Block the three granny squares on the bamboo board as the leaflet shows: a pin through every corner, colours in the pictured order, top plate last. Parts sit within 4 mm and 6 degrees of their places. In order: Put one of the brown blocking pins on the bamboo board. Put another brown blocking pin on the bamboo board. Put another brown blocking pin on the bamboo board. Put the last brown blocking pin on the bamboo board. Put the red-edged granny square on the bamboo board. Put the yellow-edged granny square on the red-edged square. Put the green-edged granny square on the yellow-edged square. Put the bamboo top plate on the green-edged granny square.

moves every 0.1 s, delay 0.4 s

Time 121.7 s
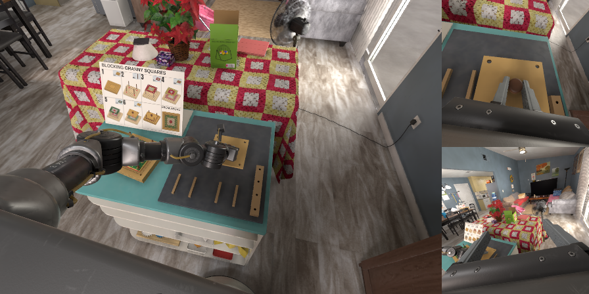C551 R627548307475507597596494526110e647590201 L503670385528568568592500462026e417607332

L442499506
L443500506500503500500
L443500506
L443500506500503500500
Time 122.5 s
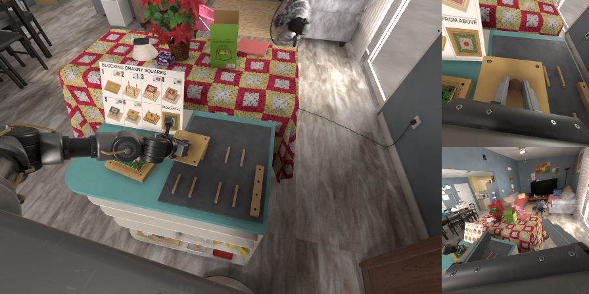C551 R627548307475507597596494526110e647590201 L462665386532568566590500456026e383594322

L443500506
L443500506500502500500
L445500506500502500500e485483488
L448501506500502500500
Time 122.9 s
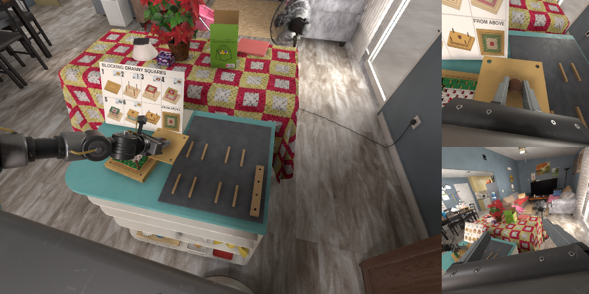C551 R627548307475507597596494526110e647590201 L436665389535567565588501452026e367585312

L456504505500502500500
L468510503
L483511501
L494508500
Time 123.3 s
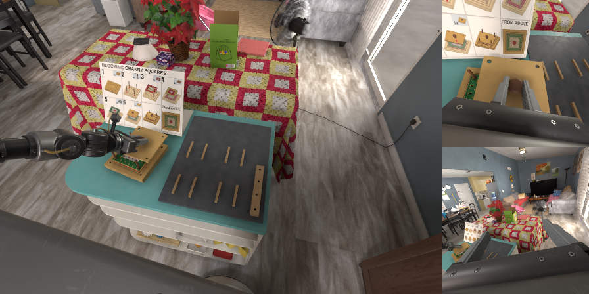C551 R627548307475507597596494526110e647590201 L414666391537567564587500450026e361578307

hold
L500500500
hold
hold
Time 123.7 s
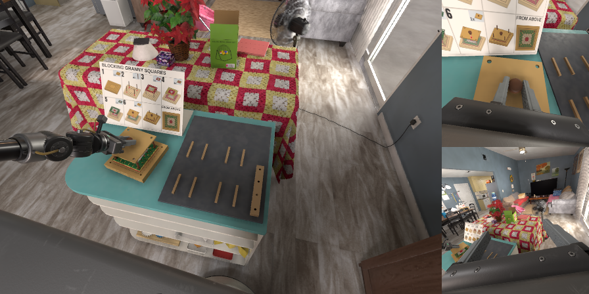C551 R627548307475507597596494526110e647590201 L405669392538567563586500449026e360579306

L500500500
L500502500
L500503500
L500503500
L500503500
L500503500
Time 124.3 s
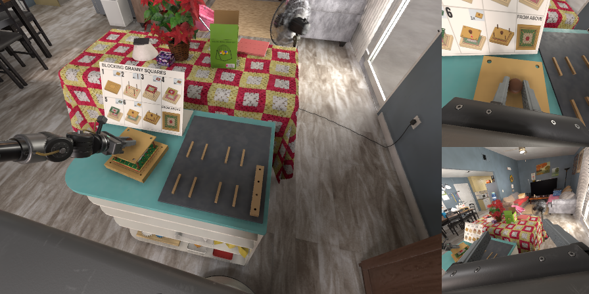C551 R627548307475507597596494526110e647590201 L405670392537567564586500449026e361580306

L500504500
L500504500
L501504499
L501504500
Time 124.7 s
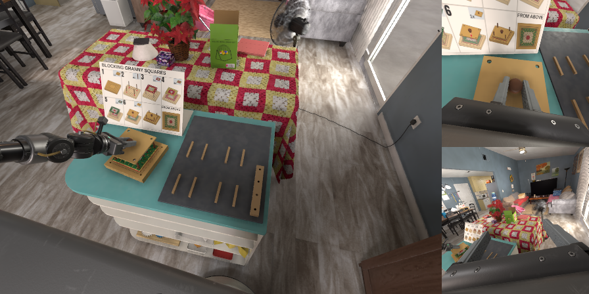C551 R627548307475507597596494526110e647590201 L405671392538567564586500449026e361580306

L500505500
L500505500
L500505500
L500506500
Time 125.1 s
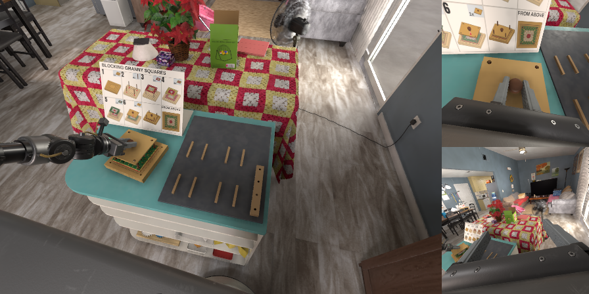C551 R627548307475507597596494526110e647590201 L405673392537568564586501449026e362582306

L500506500
L500506500
L500507499
L499507499
